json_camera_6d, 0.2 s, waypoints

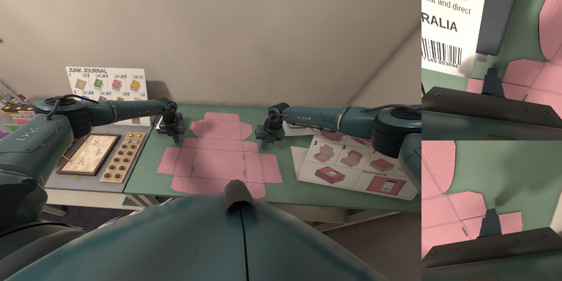R 254 29 685, -1 65 76, 100 7 -5, 0. L -176 -1 725, -1 65 76, 100 7 -5, 0. Base. Head 9 50. Camera 577, 0 -65 -76
{"right": {"position": [0.254, 0.029, 0.685], "rotation": [0.090, -0.760, 0.644, 0.996, 0.075, -0.051], "gripper": 0.000}, "left": {"position": [-0.176, -0.001, 0.725], "rotation": [0.088, -0.754, 0.651, 0.996, 0.070, -0.053], "gripper": 0.000}, "base": [0.000, 0.000, 0.000], "head": [0.159, 0.869]}

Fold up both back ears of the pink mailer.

{"right": {"position": [0.277, 0.024, 0.709], "rotation": [0.083, -0.761, 0.644, 0.996, 0.069, -0.047], "gripper": 0.000}, "left": {"position": [-0.180, 0.005, 0.739], "rotation": [0.086, -0.758, 0.646, 0.996, 0.070, -0.050], "gripper": 0.000}, "base": [0.000, 0.000, 0.000], "head": [0.159, 0.869]}
